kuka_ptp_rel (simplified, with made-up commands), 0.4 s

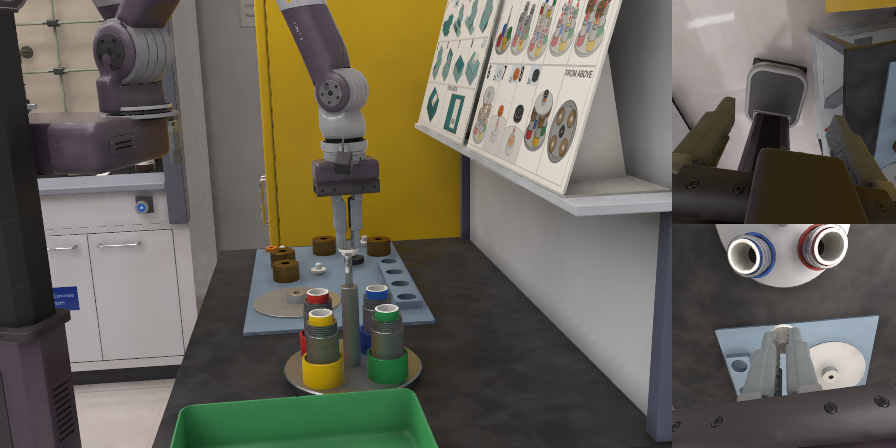R joints 101 33 35 86 1 25 -127, -13 -578 169, 1 0 -100, -43 90 0, 11. L joints -27 36 13 102 0 29 27, 413 4 231, 0 0 -100, 0 -100 0, 94. Torso joints 892. Base. Camera -1024 -873 442, 93 29 -23, 29 -96 -4

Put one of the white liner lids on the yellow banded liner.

R: PTP_REL {A1 10.67, A2 -0.83, A3 -4.69, A4 -3.08, A5 0.46, A6 8.72, A7 -10.40}
R: GRIP(0.0)
